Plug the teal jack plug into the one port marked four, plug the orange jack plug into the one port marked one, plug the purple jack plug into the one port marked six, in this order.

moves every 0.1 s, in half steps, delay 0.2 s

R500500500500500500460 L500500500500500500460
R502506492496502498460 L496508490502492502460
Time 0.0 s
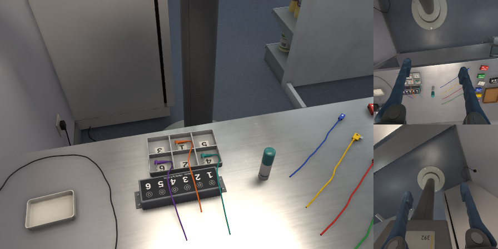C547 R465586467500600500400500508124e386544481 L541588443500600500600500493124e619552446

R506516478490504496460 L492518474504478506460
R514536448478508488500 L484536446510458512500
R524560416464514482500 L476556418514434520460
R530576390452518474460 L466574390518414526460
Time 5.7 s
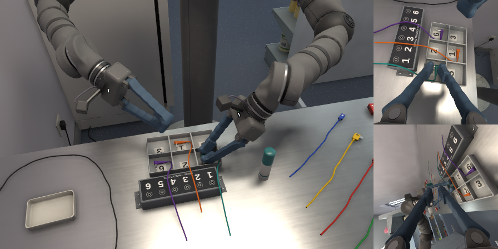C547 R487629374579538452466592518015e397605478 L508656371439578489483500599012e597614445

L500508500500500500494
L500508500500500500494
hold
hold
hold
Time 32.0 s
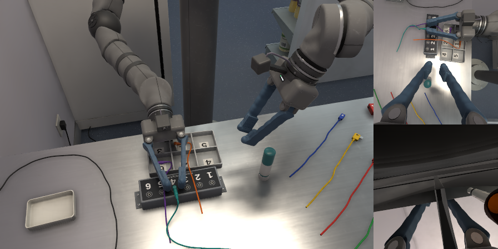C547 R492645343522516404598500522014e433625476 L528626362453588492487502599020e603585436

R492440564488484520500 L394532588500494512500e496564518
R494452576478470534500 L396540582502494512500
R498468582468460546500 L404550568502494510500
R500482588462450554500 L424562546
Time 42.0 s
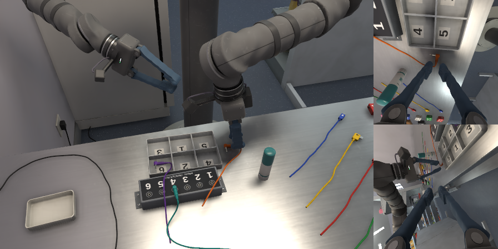C547 R491630408586538466463592512014e378594491 L530655382519598502492500600017e585583429

L500518500
L500512500
hold
hold
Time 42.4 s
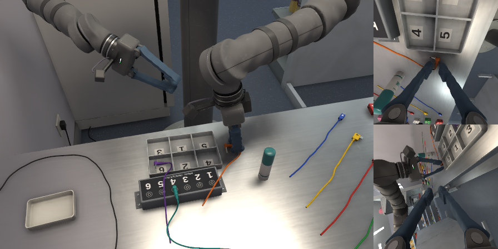C547 R491630408586538466463592512014e378594491 L530658382519598502491500600017e585585430

hold
L500508500500500498491
L500508500500500498491
L500508500500500500491
hold
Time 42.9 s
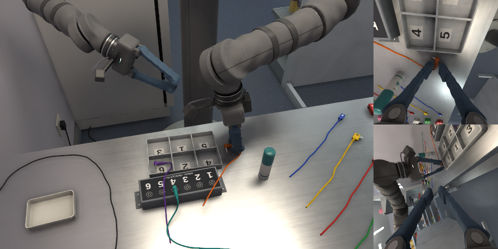C547 R491630408586538466463592512014e378594491 L530658382519598502491500600017e585585430

hold
L500506500500500500495
hold
hold
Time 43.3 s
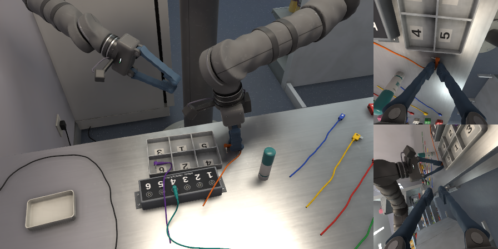C547 R491630408586538466463592512014e378594491 L529658382519598502491500600007e585585430

hold
hold
hold
hold
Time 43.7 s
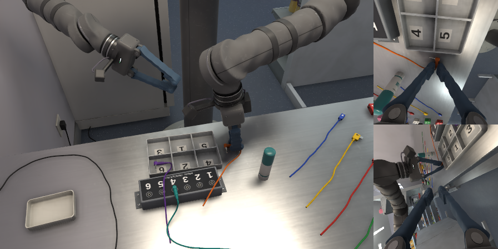C547 R491630408586538466463592512014e378594491 L529658382519598502491500600005e585585430

L500496500
R502500498 L500486500500502500500
R514500488 L500462500496506508500
R530498474 L498438498494510518500
R554494450 L498418496490516530500
R574492430500498500500 L498408494488522538500e586490530
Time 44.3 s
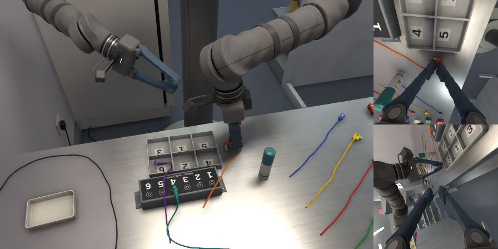C547 R492630407586538466464592512014e379594490 L529655382517599500493501600005e586584430

R590494418 L498412494486522538500
R596498418 L500428496488518532500
R590506432 L500454498492512520500
R578514450
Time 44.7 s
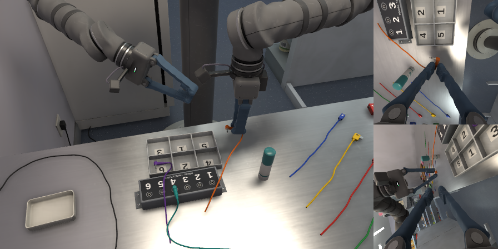C547 R504629396586538467463592512014e389595480 L529641381497600493503508600005e598581433

R558518468500502500500
R540516482
R524510490
hold
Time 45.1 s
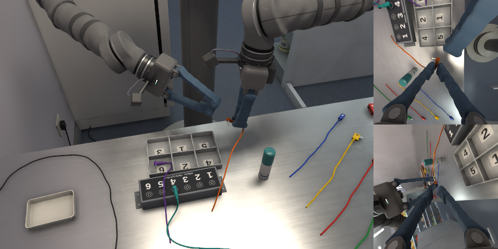C547 R516631388586538467464592512014e403597471 L529637381490599490507510599005e603581436

hold
hold
hold
R504504498494496498500
R510508494488490496500
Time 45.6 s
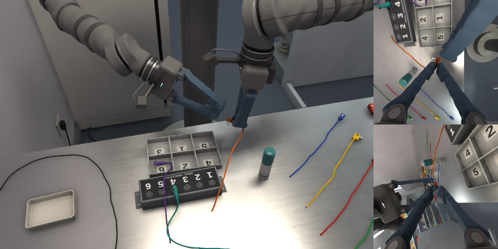C547 R518632387586538467464592512014e406598469 L529637381490599490507510599005e603581436

R518512492480484494500
R524514492478480492500e556582514
R524514492482486494500e558580516
R520514492490492496500e550562514 L500500500500500502500
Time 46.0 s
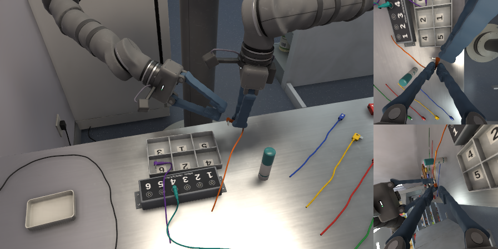C547 R520633386589534469465594503014e410605470 L529637381490599490507510599005e603581436

R516510494e534534506
R512506496e522518502 L500500500
R508502498e512510502
R504502498
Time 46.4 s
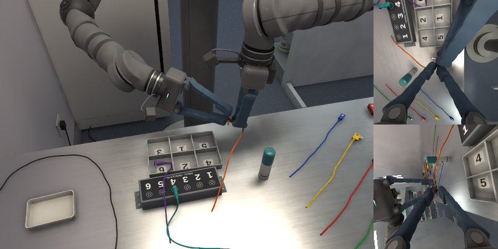C547 R523635385591531472467594496014e416613472 L529637381490599490507510599005e603581436

hold
R502500500
hold
hold
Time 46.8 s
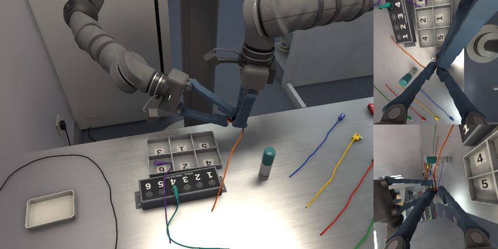C547 R524635384591531472467594496014e418614472 L529637381489599490506510599005e604581436

R500500500500500500486
hold
hold
hold
hold
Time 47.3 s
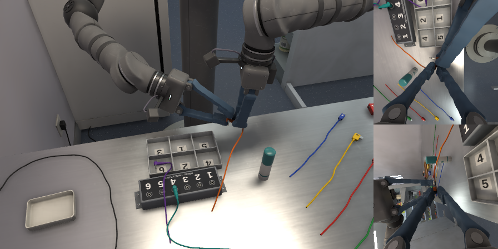C547 R524635384591531472467594496008e418614472 L529637381489599490506510599005e604581436

hold
hold
hold
L500500500500500500514
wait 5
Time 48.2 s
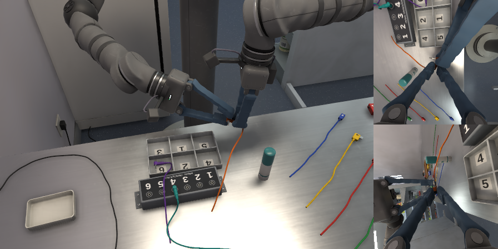C547 R524635384591531472467594496007e418614472 L529637381489599491507510599014e603581436

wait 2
R496500502e500506504 L504490500
R492498502e500514508 L510480502
R484498504 L518468502500494510500
R480496504 L526460502502486522500
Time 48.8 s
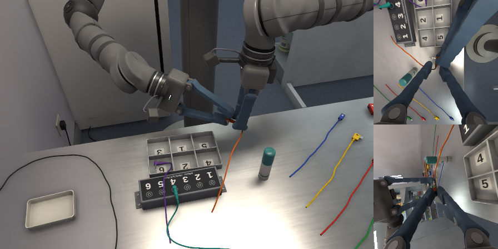C547 R524635385591531472467594496007e418614472 L529636381489599491506510599020e604581436

R476498488508504498500 L532462502504474542500
R476498464518510496500 L534468500504466554500
R478498424536520494500 L532478500504466556500
R482498390550528492500 L526484498504472546500
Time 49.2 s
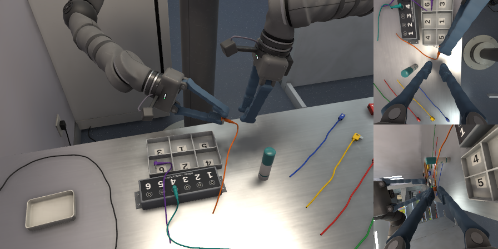C547 R521634384591531471467595498007e417615473 L533630382476597490496509600020e610581439

R484496374556532490500 L516488498502484530500
R484498374556532490500
R486500394556534486500 L502498500
R490502418556536478500
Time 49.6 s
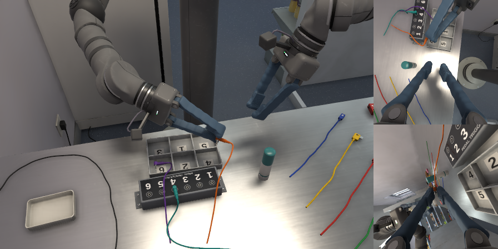C547 R517634367588534468475593527007e426609466 L537627381455589487480504598020e621588449

R494504444556538468500
R494506462558540458500
R496508474560542452500
R496510480560544448500
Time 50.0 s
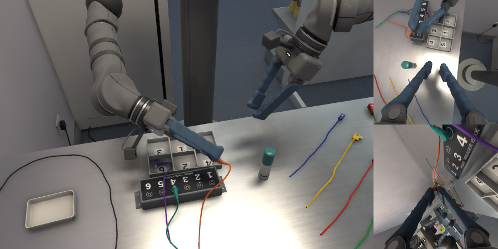C547 R516634354586533462495581559007e441599460 L537627381454588487479504598020e622588450

R494508482560544446500
R494508484560544446500
R494508484560544446500
R494510486558542446500
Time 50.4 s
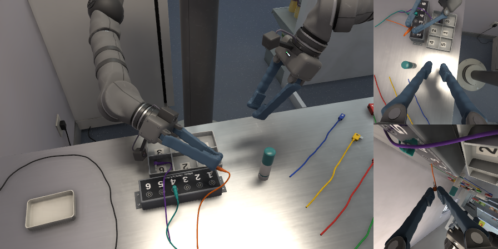C547 R515636351584523450533552579007e440606463 L537627381454588487480504598020e622588450

R496512488552538450500
R496516490544532460500
R498518492530522472500
R498518496518514484500
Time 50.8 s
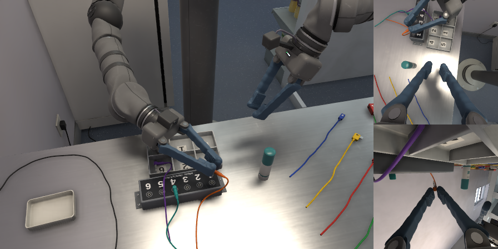C547 R514637349576517438561513578007e438614467 L537627381454588487480504598020e622588450

R500516498
hold
hold
R500502500
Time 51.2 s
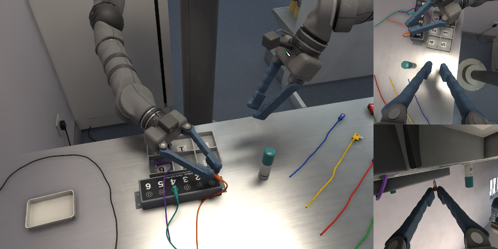C547 R514640348573516433568499574007e438616469 L537627381454588487480504598020e622588450

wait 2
R498502500
R498502498
R498504498
R500504498
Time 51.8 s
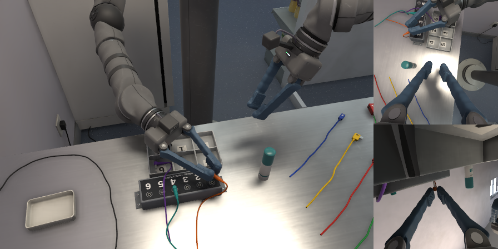C547 R514640348573516433568499574007e438617469 L537627381454588487480504598020e622588450

R500506498
R498508498
R498508498
R498508500
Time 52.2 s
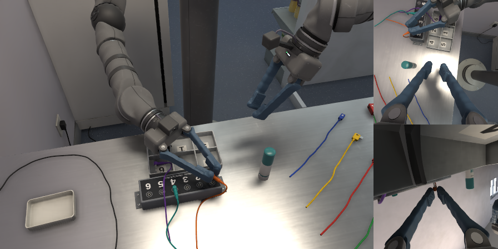C547 R514641347573516433568499574007e439617469 L537627381454588487480504598020e622588450

R500508500
R500508500
R500510500
hold
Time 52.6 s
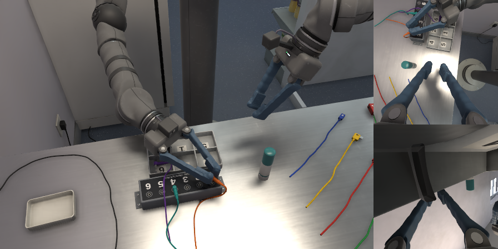C547 R513642347573516433568499574007e440617469 L537627381454588487480504598020e622588450

R500508500
L500500500
hold
hold
R498510500
